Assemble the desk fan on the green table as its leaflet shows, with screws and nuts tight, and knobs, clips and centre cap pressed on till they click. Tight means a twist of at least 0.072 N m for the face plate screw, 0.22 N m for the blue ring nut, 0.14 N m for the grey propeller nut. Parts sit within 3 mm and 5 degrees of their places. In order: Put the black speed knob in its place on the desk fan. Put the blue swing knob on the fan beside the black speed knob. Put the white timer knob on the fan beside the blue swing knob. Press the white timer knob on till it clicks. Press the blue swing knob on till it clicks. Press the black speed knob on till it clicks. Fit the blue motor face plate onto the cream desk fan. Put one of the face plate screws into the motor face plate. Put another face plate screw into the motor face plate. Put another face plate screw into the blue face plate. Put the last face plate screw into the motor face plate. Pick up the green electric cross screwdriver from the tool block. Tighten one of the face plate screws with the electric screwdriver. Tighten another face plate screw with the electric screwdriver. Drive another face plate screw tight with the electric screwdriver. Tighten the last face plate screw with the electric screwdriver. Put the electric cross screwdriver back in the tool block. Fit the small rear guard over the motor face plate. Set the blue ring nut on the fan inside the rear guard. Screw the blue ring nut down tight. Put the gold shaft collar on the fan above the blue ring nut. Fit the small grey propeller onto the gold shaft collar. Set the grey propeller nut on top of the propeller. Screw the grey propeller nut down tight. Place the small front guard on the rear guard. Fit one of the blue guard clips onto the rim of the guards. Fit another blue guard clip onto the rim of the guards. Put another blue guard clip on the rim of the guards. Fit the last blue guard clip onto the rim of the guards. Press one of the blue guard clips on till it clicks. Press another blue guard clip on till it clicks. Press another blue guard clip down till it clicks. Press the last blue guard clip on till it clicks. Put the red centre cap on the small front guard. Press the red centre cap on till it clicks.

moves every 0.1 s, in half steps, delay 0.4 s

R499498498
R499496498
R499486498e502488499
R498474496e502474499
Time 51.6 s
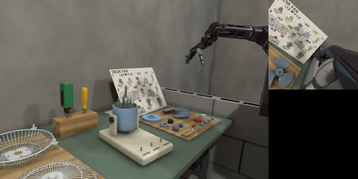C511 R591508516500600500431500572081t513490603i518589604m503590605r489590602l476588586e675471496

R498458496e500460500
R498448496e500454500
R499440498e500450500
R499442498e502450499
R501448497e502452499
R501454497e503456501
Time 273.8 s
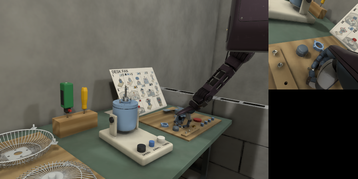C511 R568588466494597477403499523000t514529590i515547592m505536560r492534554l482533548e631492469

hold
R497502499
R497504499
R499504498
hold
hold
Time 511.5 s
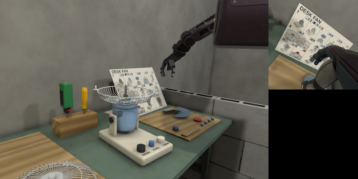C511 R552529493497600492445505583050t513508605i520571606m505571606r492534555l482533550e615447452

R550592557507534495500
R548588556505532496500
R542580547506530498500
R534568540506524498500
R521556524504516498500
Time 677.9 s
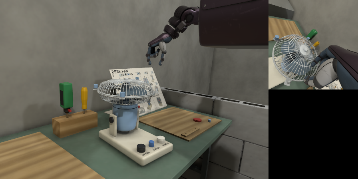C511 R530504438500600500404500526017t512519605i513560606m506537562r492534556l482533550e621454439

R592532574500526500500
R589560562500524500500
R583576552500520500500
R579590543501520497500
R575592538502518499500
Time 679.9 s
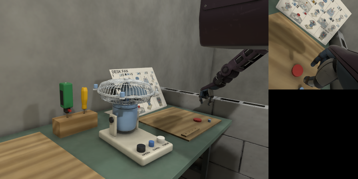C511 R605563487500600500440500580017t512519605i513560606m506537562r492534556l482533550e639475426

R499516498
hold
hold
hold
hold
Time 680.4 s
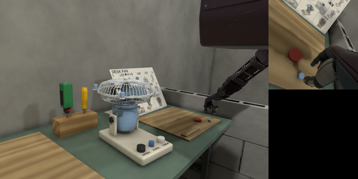C511 R612575491500600500444500583017t512519605i513560606m506537562r492534556l482533550e635486424

hold
R497496499
hold
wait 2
R498508496
R499520494
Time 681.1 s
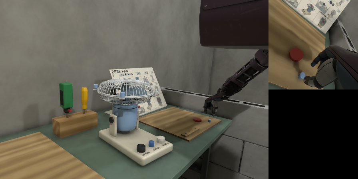C511 R612575491500600500444500583017t512519605i513560606m506537562r492534556l482533550e635486424

R499534492
R499536494
R498532496
R499522498
R499512498
hold
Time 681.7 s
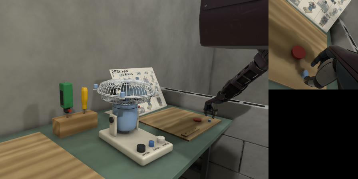C511 R612580490500600500444500583017t512519605i513560606m506537562r492534556l482533550e632492423

hold
hold
Rt500506500i500494500
hold
Rt500506500i500493500
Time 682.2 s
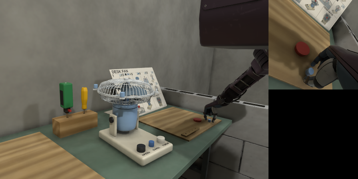C511 R612584490500600500444500583017t512519605i513560606m506537562r492534556l482533550e630495422

Rt500505500i500493500
Rt500505500i500493500
Rt500505500
Rt500505499i501494498r500500499
Rt501510496i502489495m500500498r500500498l500500498
Rt502514495i503485494m500500497r500500497
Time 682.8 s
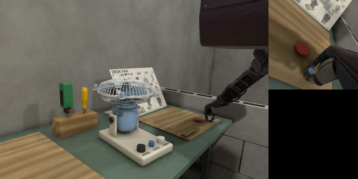C511 R612583490500600500444500583006t512526605i513551606m506537562r492534556l482533550e630495422

hold
R497486499t502515495m500500497r500500498l500500498
R497464497m500500497r500500498
R486442488500492500500r500500498l501500498
R468434475500478500500
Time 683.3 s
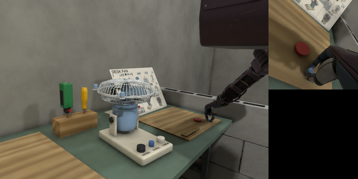C511 R612583490500600500444500583004t512527604i514549605m506537560r492534553l482533548e630495422

R449436461500466500500m500500497r500500498l500500498
R437444453498460501500
R433454450498458501500
R432458453498456501500m500500498r500501498l500501498
R432458453500456500500
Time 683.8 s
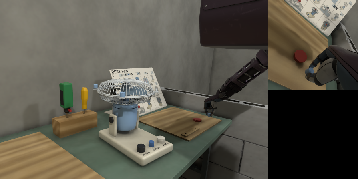C511 R607572486500600501435500576003t512527604i514550606m506537556r492533551l483533545e638483423

R432458453500456500500
R433458450500456500500
R434460452498456501500t503514496m500501499r499501499l500501500e497482508
R432458453498458501500
R432458453498458501500
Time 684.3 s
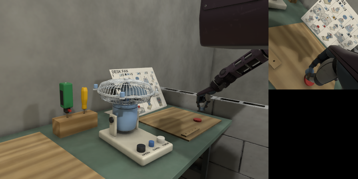C511 R592562475500600501413500549004t512527604i514550606m506537553r492534548l482534543e641476423

R434460452500458500500
R434460452500456500500
R433458450500456500500
R432458453498456501500
R434460452498458501500
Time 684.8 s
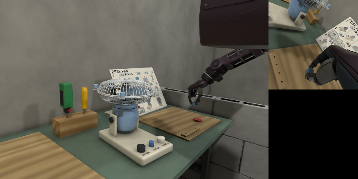C511 R577553465500600500401500517004t513527605i514550606m506538552r491535547l482535543e640472425

R434460452498458501500
R433460450500458500500
R434460452500456500500t503514495r500501499
R434458452500456500500e455504528
R434458452499456498500e450502530
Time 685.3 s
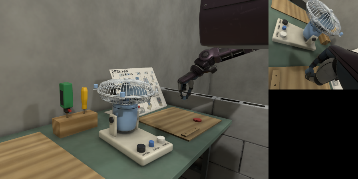C511 R561543454500600500402500481004t513527605i514550606m506538552r491535547l482535543e635473429

R434460452499458498500e445502530
R434460452500458500500e440504528
R436460451498458501500
R437460453498458501500
R443466457500462500500
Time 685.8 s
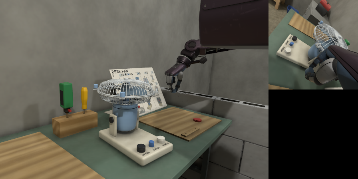C511 R546534443501600501414501448004t514527604i514550606m506538552r491536547l482535543e625475435

R449470463500468500500
R462482473500476500500
R474500480500484500500
R486512488500492500500
hold
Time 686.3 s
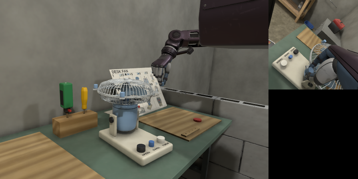C511 R532525433500600500435500424004t514527604i514550606m506538552r491536547l482535543e610475441

hold
hold
hold
hold
R501500497
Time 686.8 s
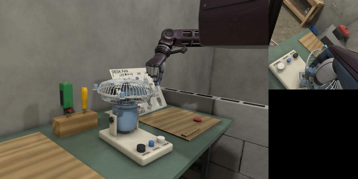C511 R529526430500600500441500419004t514527604i514550606m506538552r491536547l482535543e605477441

R501502497
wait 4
R498500501
R496502502
R496506502
R497508499
R499510498
R499510498
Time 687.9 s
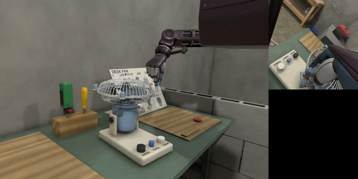C511 R529527431500600500441500419004t514527604i514550606m506538552r491536547l482535543e605477441

R499510498
R499510498
R501510497
R501510497
R499508498
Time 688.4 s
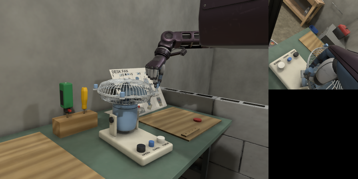C511 R529529431500600500441500419004t514527604i514550606m506538552r491536547l482535543e604478441

R499506498
R499504498
hold
hold
hold
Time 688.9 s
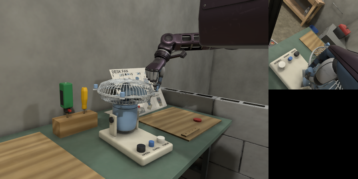C511 R529531431500600500441500419004t514528604i514550606m506538552r491536547l482535543e604479441

Rt501507498i500493498
Rt500501500i500499500
Rt500498500i500502500
Rt500496500i500504500
Rt500492500i500508499m500500502r500500501l500500501
Ri499508499m500499506r500498505l500498504
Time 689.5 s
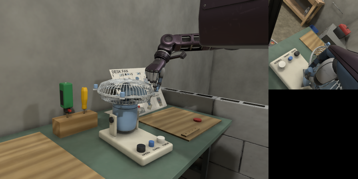C511 R529531431500600500441500419004t514528604i514551606m506538552r491536547l482535543e604479441

Rt499496500i499505499m500498506r500499504l500499503
Ri499501500m500499506r500498504l501498504
Rm500500505r500499504l500500502
Rr500499504
Rr500501503l500500501
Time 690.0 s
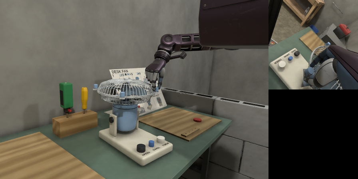C511 R529531431500600500441500419016t513520605i513559605m506537556r492535550l482534545e604479441

Rr500500501l500500501
R499488498r500500501
R499470498l500500501
R499456498
R500454496e503474507
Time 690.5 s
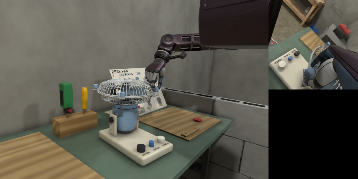C511 R529531431500600500441500419016t513519604i513559605m506537562r492534555l482534548e604479441

R498466496l501500501
R499482498
hold
R499498498l500499500
hold
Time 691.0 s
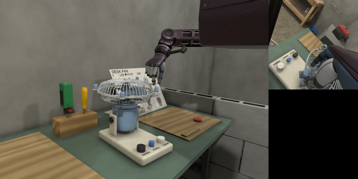C511 R529524431500600500441500419016t513519604i513559605m506537562r492533556l481533549e605475442

Rt500501500
Rt512505500i500509500m499499504r500500501
Rt533522493i501527497m498507526r500499512l501498504
Rt543538481i504548487m496543543r497520539l498506524
Rt532550467i508548481m498581527r494563541l490536537
Rt503551462i507534480m500581501r494588512l482566521
